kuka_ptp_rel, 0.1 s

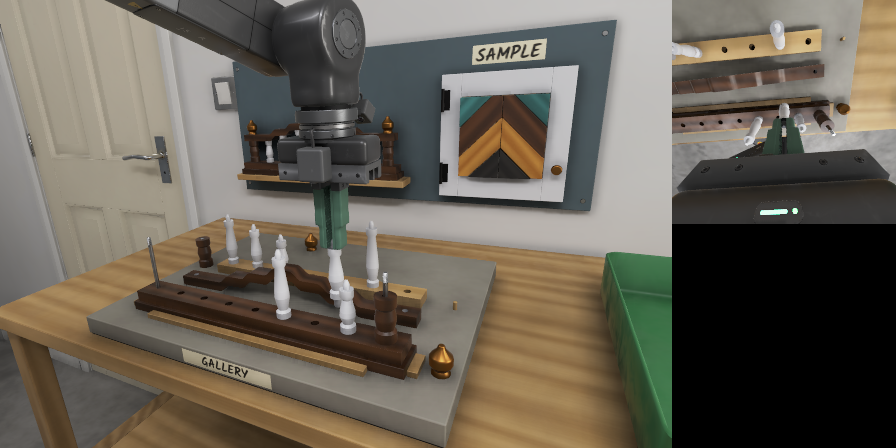R joints 37 16 93 0 71 -14, 339 -291 164, 0 0 -100, -40 -92 0, 6. Torso joints 384. Camera -130 -328 327, 95 7 -30, 5 -100 -5

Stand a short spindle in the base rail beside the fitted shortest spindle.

PTP_REL {A1 -0.29, A2 -0.75, A3 1.41, A4 0.00, A5 -0.65, A6 0.28}
GRIP(0.0)
